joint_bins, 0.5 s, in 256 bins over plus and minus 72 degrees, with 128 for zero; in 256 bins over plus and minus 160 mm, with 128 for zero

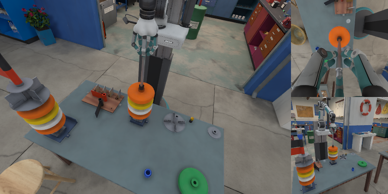R joints -11 0 124 0 57 -113, 451 76 580, 0 0 -100, -55 84 0, 25, tips 0 -21 146, 19 -6 146, 12 16 146, -12 16 146, -20 -6 147. Torso joints 842. Base. Camera 1009 274 913, -65 -19 -74, -37 93 8

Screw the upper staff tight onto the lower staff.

128 128 128 128 128 42 22 128 132 129 123 129 128 126 125 128 131 125 128 133 129 128 128 128 128 128
